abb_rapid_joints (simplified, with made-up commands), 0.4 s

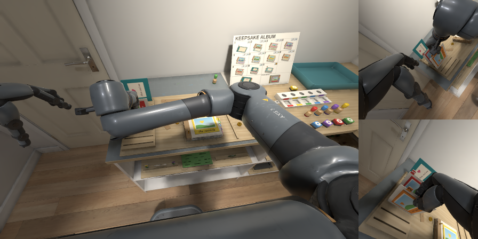R joints 74 21 -73 110 36 -101 97, 492 133 173, 6 0 -100, 100 -1 6, 0, tips 17 38 123, 24 54 124, 6 54 124, -13 40 65. L joints 67 146 -64 136 -48 46 164, 373 294 307, 0 1 -100, -94 34 0, 96, tips 17 13 122, 29 -106 123, 6 -107 125, -18 -107 121. Torso joints 675. Base. Head -8 52. Camera 125 -10 573, 61 -9 -79, -14 -99 0
T_ROB_R: MoveAbsJ [73.9,20.7,-73.3,110.4,35.8,-100.5,97.4], v10, fine, tool0;
T_ROB_R: g_MoveTo 0.0;
T_ROB_R: Set_thumb [16.7,37.9,122.7];
T_ROB_R: Set_index [24.1,54.0,124.4];
T_ROB_R: Set_middle [5.6,54.4,123.9];
T_ROB_R: Set_ring [-13.2,40.2,64.5];
T_ROB_L: MoveAbsJ [66.9,145.7,-64.1,136.3,-48.4,46.0,163.7], v10, fine, tool0;
T_ROB_L: g_MoveTo 96.0;
T_ROB_L: Set_thumb [16.9,12.7,121.9];
T_ROB_L: Set_index [29.1,-106.0,123.5];
T_ROB_L: Set_middle [5.6,-107.0,124.6];
T_ROB_L: Set_ring [-18.0,-107.0,121.0];
Set_torso [675.2];
Set_base [0.0,0.0,0.0];
Set_head [-7.9,51.9];

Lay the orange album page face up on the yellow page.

T_ROB_R: MoveAbsJ [73.9,20.7,-73.1,110.6,35.9,-100.8,97.4], v10, fine, tool0;
T_ROB_R: Set_thumb [20.0,64.0,110.8];
T_ROB_R: Set_index [23.1,40.8,118.1];
T_ROB_R: Set_middle [5.6,43.0,117.2];
T_ROB_R: Set_ring [-13.2,40.2,60.2];
T_ROB_L: Set_thumb [16.8,12.6,122.0];
T_ROB_L: Set_middle [5.6,-106.9,124.6];
